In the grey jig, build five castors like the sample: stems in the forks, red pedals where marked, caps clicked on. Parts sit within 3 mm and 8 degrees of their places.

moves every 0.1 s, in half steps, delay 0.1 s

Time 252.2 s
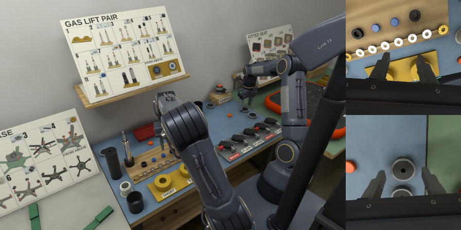C534 R601678530500600500584500555065e617586461 L492659426500600500598500520047e507575354

R500512497
R500522497
R500524497
R501518498
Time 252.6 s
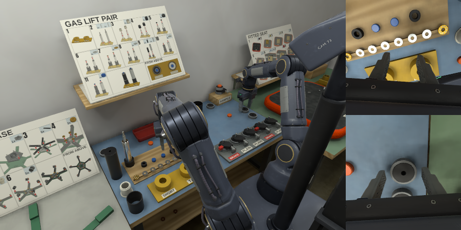C534 R601682530500600500584500555065e617587462 L492659426500600500598500520047e507575354

R501512498
R500508497
hold
hold
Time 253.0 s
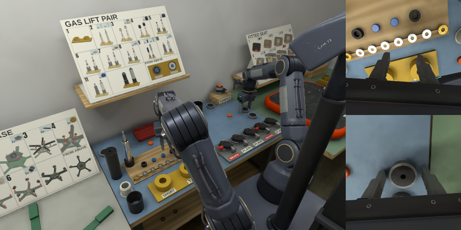C534 R601684530500600500584500555065e617588463 L492659426500600500598500520047e507575354

R501498498500500500475
hold
hold
hold
hold
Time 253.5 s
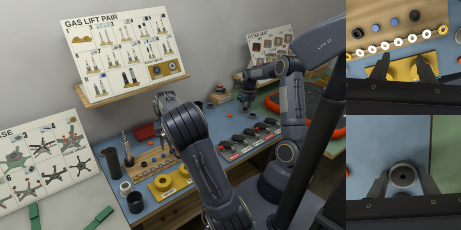C534 R601684530500600500584500555050e617588463 L492659426500600500598500520047e507575354

hold
R500494497
R500478497
R503462492
R514452473
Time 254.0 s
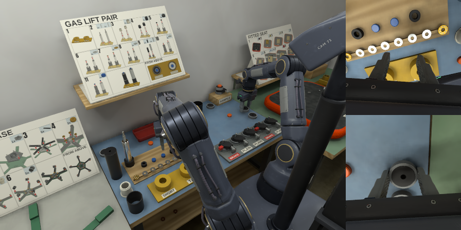C534 R601680530500600500584500555049e617587461 L492659426500600500598500520047e507575354

R528450451
R540450430
R546454420
R552458411
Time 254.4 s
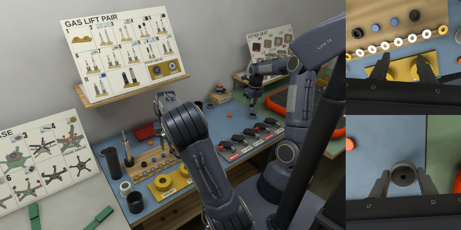C534 R609670517500600500584500555049e625578447 L492659426500600500598500520047e507575354

R551462409498500499500
R549470412
R545480417
R535492434
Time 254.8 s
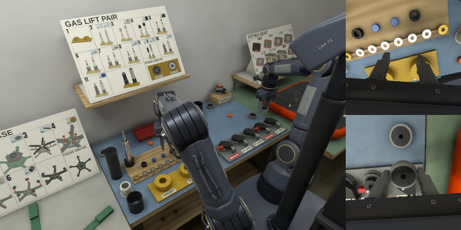C534 R619664499500600500584500555049e636574429 L492659426500600500598500520047e507575354

R526502454
R515506476
R505502489500500500500
hold
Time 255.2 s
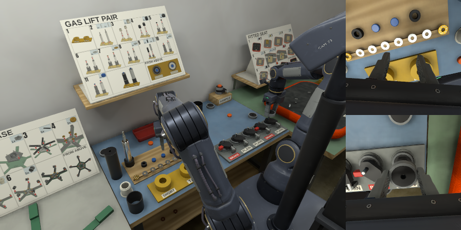C534 R622665492500600500584500555049e639573423 L492659426500600500598500520047e507575354

hold
R498504499
R498510499
R500514497
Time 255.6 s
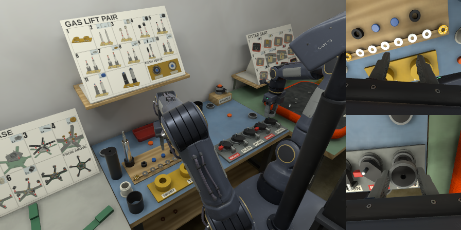C534 R622666492500600500584500555049e639573424 L492659426500600500598500520047e507575354

R501512498
R501512498
R500512500
hold
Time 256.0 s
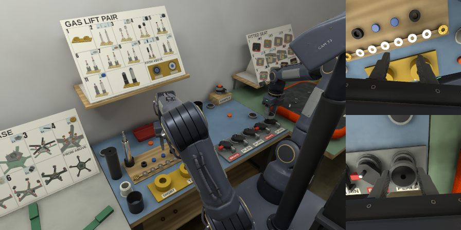C534 R622669492500600500584500555049e638573425 L492659426500600500598500520047e507575354

R500500497
hold
hold
R501510498
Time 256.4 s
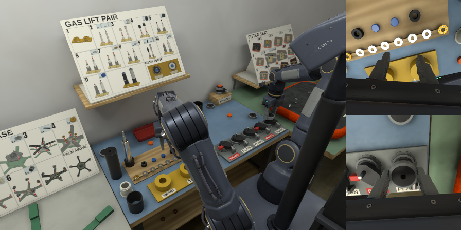C534 R622669492500600500584500555049e638573425 L492659426500600500598500520047e507575354

R501518498
R501518498
R501510498500500500512
R501504498
